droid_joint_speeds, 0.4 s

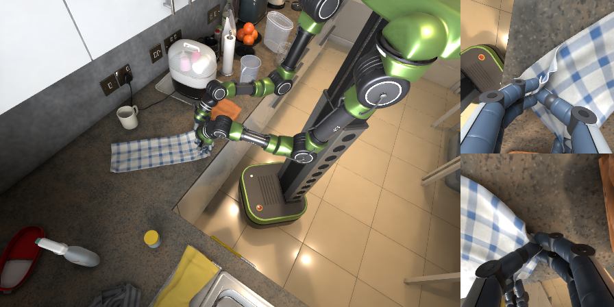R joints -14 3 100 15 -62 160, 545 -77 969, 5 6 -100, -85 -53 -7, 0, tips 0 -5 144, 12 5 146, -12 2 146. L joints -21 6 95 10 -58 167, 547 25 958, 5 -5 -100, 85 -53 7, 0, tips 0 4 145, 12 -5 146, -12 -6 146. Torso joints 774. Base. Camera 605 648 1903, -16 -52 -84, -98 17 9

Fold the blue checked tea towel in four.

[0.03, -0.01, 0.00, 0.02, 0.00, -0.04, 1.00, 0.000, 0.000, 0.000, 0.000, 0.000, 0.000, 0.000, 0.000, 0.000, -0.05, 0.03, -0.11, -0.11, 0.04, 0.11, 1.00, 0.000, 0.000, 0.000, 0.000, 0.000, 0.000, 0.000, 0.000, 0.000, 0.000, 0.000, 0.000, 0.000]
